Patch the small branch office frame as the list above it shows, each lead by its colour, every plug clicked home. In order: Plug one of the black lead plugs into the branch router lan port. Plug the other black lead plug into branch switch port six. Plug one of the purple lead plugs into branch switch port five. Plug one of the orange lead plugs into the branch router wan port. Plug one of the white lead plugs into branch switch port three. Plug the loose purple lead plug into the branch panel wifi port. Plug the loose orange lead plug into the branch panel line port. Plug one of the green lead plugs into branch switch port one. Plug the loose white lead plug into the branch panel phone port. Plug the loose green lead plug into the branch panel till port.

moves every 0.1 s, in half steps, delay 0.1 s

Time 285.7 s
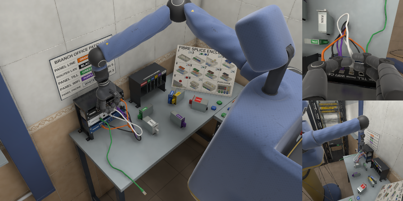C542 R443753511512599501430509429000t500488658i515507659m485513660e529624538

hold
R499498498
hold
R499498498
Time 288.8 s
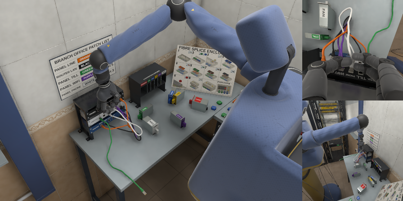C542 R442753512507599510434513426000t500488658i515507659m485513661e528622537

R487496510
R487496510
R485496511501500502500
R483494514
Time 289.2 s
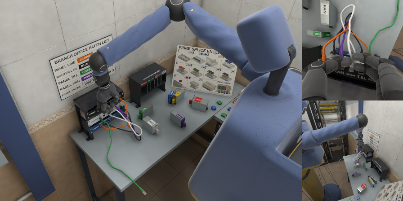C542 R442753513507599514435515425000t500488658i515507659m485513661e527621535

R481494515
R479496516
R498498497500500500500
hold
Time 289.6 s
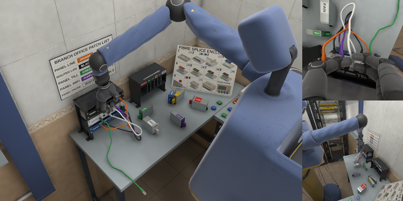C542 R441753514506599514435515425000t500488658i515507659m485513661e527622535

hold
R501496495
hold
hold
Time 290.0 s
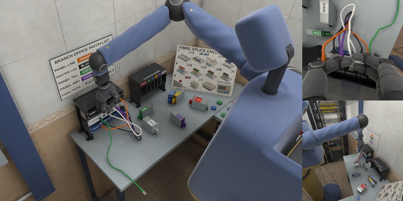C542 R441753514506599515435515425000t500488658i515507659m485513661e527621536

R501494495i500490494
R503494494t500508494i500496496m500491495
Rt500498499i500506499m500500498
R505496493t500492501i500512500m500506499
Rt500491502i500512502m500507500
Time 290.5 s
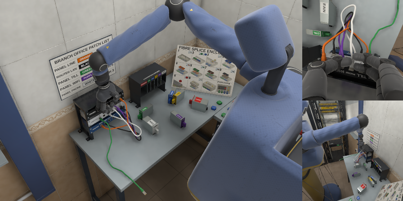C542 R441753514506599514435515425003t500486658i515510658m485514660e527621536

Rt500493501i500508502
R501498497m500502500
hold
hold
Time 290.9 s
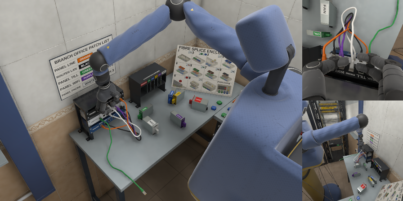C542 R442753513506599514435515425018t500479658i515520660m485520660e528621536

hold
R503480494497500502500i500499500
R509462488492496502500
R520450475488482502500
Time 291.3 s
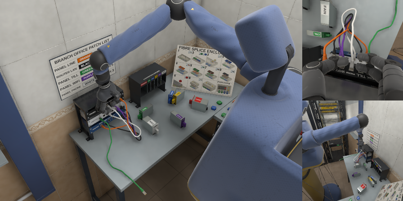C542 R442751513505599513435513425019t500478659i515520660m485519660e528620536

R527454459488466502500t500501500
R530464448489454501500e527468510
R532476440491446501500t500497500i500504500m500504500e518472503
R531486438493444500500e512478500
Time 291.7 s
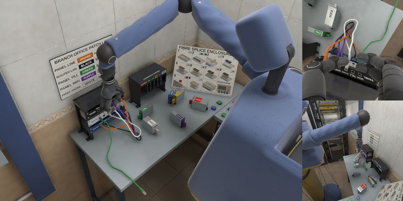C542 R448743504502600506457506410018t500479659i515519660m485520660e536614540

R530492439496442500500e509484499
R531496441496442500500i500502500e505486497
R532500443496442500500e502486496
R532502443495442499500e499488494
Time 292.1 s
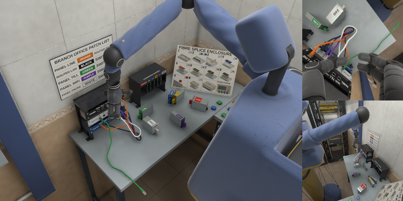C542 R454742492500600503498503400026t500475659i515523660m485523660e538609540

R528506440496442498500
R527512438497444499500
R525516439497442499500
R525522439497442499500e477500481
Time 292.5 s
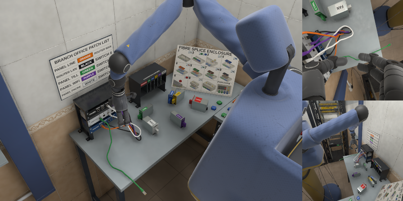C542 R460744480499600501540501408026t500475659i515524660m485523660e537606537

R524524438500444500500
R523528439500444500500
R522532437500442500500
R523534439500442500500e466510473
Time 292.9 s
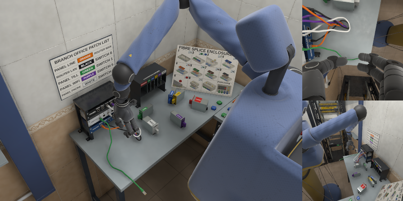C542 R465750468500600501574501433026t500475659i515524660m485523660e531605532

R524534438498444501500e467508471
R523534439498442501500
R523534439500442500500
R523536436501442497500
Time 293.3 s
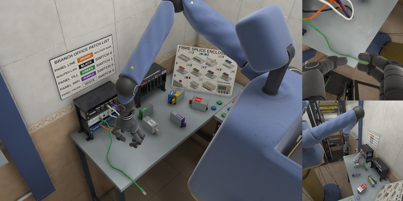C542 R470758456499600501595501470026t500475659i515524660m485523660e523607525

R523540436501444497500
R524550433501444497500e448524445
R525556431505444497500
R524566429509444495500e433558432
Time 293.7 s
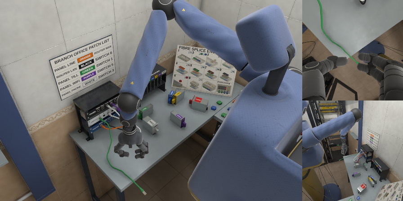C542 R474768443501600502599498511026t500475659i515524660m485523660e513610515

R525576428510446494500e436610453
R526580432513450495500e443646468
R526578437514454497500e451656471
R522568446512462498500e460632458
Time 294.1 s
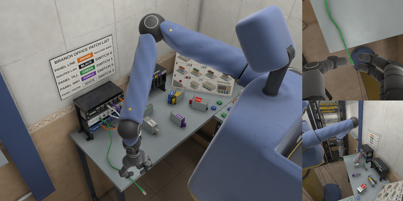C542 R479784429503599511588492547026t500475659i515524660m485523660e500630503

R522558453512468500500e470606460
R515544462510476501500e477586465
R513532470507482500500e482558469
R507516484e489524481
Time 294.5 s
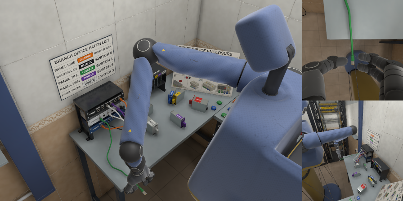C542 R483795420501598518576487564026t500475659i515524660m485523660e493654495

R502504496503498501500e495508496
hold
R502500499
hold
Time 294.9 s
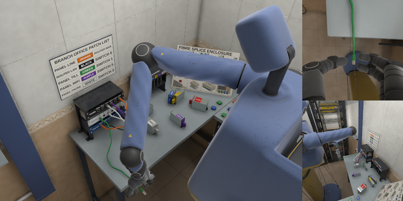C542 R483797419501598520574486566026t500475659i515524660m485523660e491657492

hold
R503498498
hold
R503498501
hold
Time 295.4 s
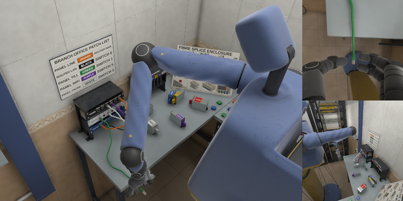C542 R483797419501598520574486566026t500475659i515524660m485523660e491657492

hold
hold
R501510502505494501500t500501500i500499500m500499500
R501522506508488502500m500500501
R502530508509488504500t500503499i500498499m500499499
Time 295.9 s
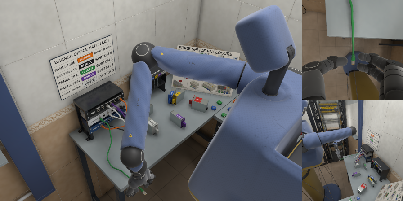C542 R483798420500598521573485567026t500475659i515524660m485523660e491657491

R501528509508490502500t500502500i500497500m500498500
R502526508505494501500t500502499i500498499m500498499
R500520504t500502500i500498500m500497500
R500514504t500501499i500498499m500499499
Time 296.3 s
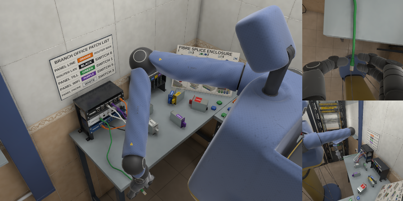C542 R483804422497596526568483571021t500478658i515521660m485522660e489660486

R501508502t500501500i500499500m500498500
Ri500498500
R502500499t500499501i500501501m500501501
Rt500501500i500499500m500499500
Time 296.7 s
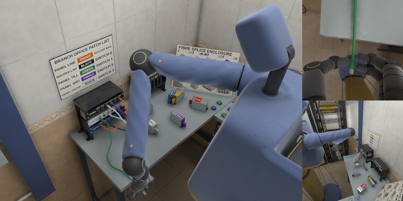C542 R483806422497596526568483571018t500479658i515519660m485520660e489662486

Rt500500501i500501500m500500501
Rt500504500i500496500m500496500
Rt500505500i500495500m500495500
Rm500495500
Rt500504500i500495500m500495500
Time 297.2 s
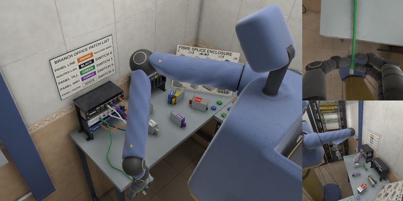C542 R483806422497596526568483571011t500483658i515516660m485516660e489662487

Rt500498500i500495500m500498500
Ri500495500m500500499
Ri500495500
Ri500495500m500501500
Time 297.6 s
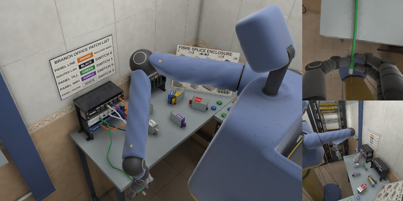C542 R483806423497596526568483571009t500482659i515511660m485514660e489662487

Ri500495500
Ri500494500
Rt500502500i500499499m500499500
Rt500508497i500496497m500495498
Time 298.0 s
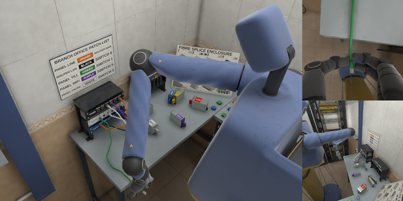C542 R483806423497596526568483571008t500481659i515506661m485515660e489662487

Rt500512494i500492495m500491496
Rt500510495i500493496m500493497
Ri500492496m500493497
hold
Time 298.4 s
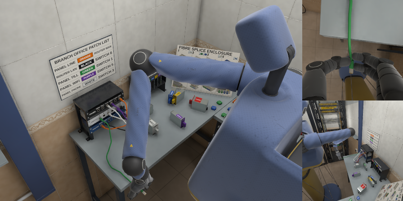C542 R483806423497596526568483571003t500484658i515506660m485513660e489662487

hold
Rt500509495
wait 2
R500482500495504499500
R499464503490506499500
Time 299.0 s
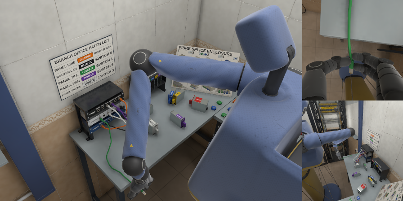C542 R483806422497596526568483571003t500484658i515506660m485513660e489662487

R495446512483514498500t500510495i500492496m500493497
R491438517478520499500t500508496i500493496m500494497
R487436521478526499500
R488442523482530501500t500509495i500492496m500493497
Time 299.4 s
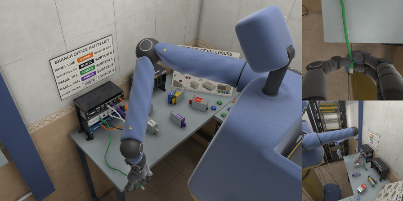C542 R481795425500599514576491564003t500485658i515506660m485513660e496656501

R489452520485530502500t500511494i500491495m500491496
R488460516488526502500t500510495m500492496
R491468512489520501500t500508496i500492496m500493497
R493478508492514502500t500507497i500494497m500494498
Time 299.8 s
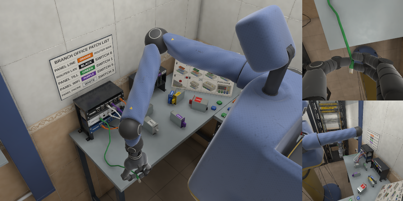C542 R479786429500600503588498548002t500485658i515506660m485512660e505652516

R495488503496508500500
Rm500494497
R501498497500500500500i500493496
hold
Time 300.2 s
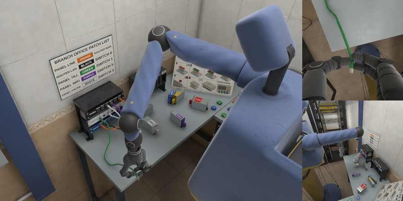C542 R478784430500600500590500544003t500485659i515506661m485513660e509652521

hold
Rt500506497i500496497m500495498
Rt500502499i500498499m500499499
Rt500504498i500496498m500497498
Rt500507496i500494496m500494497
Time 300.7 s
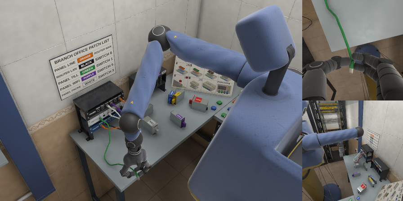C542 R479784430500600500590500544003t500484659i515507661m485513660e509652521

Rt500508496i500493496m500493497
hold
hold
hold
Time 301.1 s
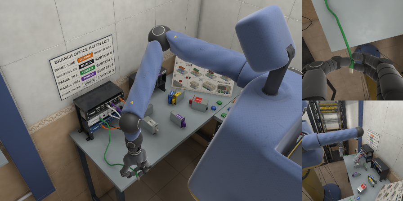C542 R479784430500600500590500544003t500485659i515507661m485513660e509652521

hold
R499502505500492500500
R498504517500484500500e509488511
R499508531500474500500e516488521
R500510539501464502500
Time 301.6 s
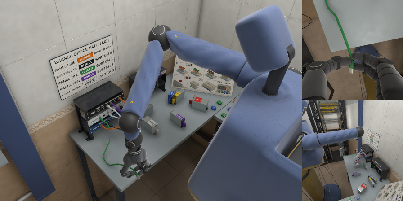C542 R478784432500600500587500549003t500485659i515506661m485513660e509651522

R500516548500456500500t500508496i500493496m500493497
R499514554500452500500t500510495i500492495m500492496
R499520558500448500500t500511494i500490495m500491496
R499522558501448502500t500512493i500489494m500490495
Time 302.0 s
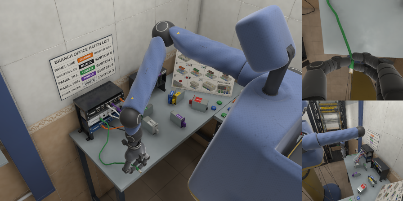C542 R478787442500600500569500573002t500485659i515506660m485513660e514649528

R498526557501452502500t500514492i500488493m500489494
R498530552500458500500t500515491i500487492m500488493
R505536541500466500500
R512538530500474500500e512512514
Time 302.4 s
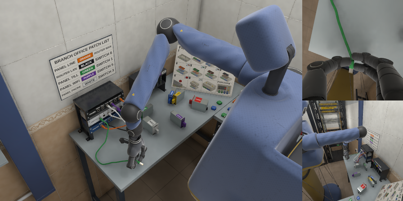C542 R478793454500600500540500592001t500486658i515506660m485512660e519648533

R518532515501486502500
R515518503501494502500
R513510495t500512493i500490494m500490495
R508506493t500510494i500492495m500492496
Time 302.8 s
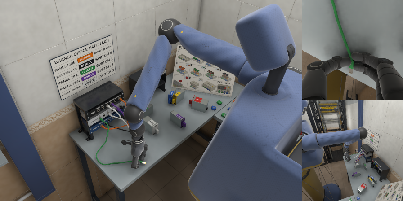C542 R481800459500600500528500596001t500486658i515506660m485512660e521651535

R504504495t500507496i500496496m500494497
Rt500502499i500503499m500499499
Rt500498500i500508500m500502500
Rt500498500i500508500m500502500
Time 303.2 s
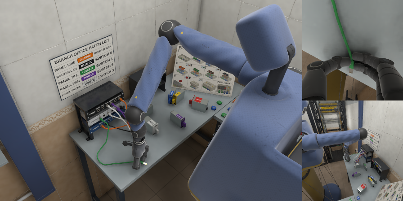C542 R482801458500600500528500596003t500485659i515508660m485513660e521652535

Rt500498500i500506500
Ri500503500m500501500
hold
hold
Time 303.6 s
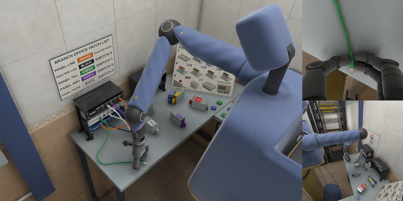C542 R482801458500600500528500596010t500483659i515516660m485515660e521652535

Ri500499500
Rm500499500
Rt500501500
R502500496
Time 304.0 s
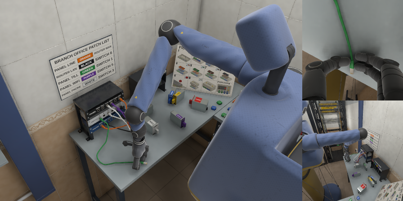C542 R482801458500600500528500596011t500483659i515515660m485516660e521652535

hold
R502500496
R501502497
hold
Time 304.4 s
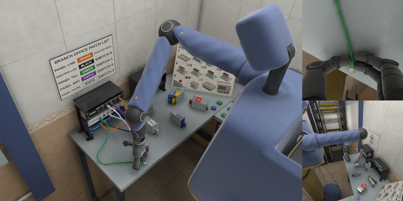C542 R482801458500600500528500596009t500483659i515515660m485515660e521652535

hold
Ri500496500
Ri500495500
Ri500495500
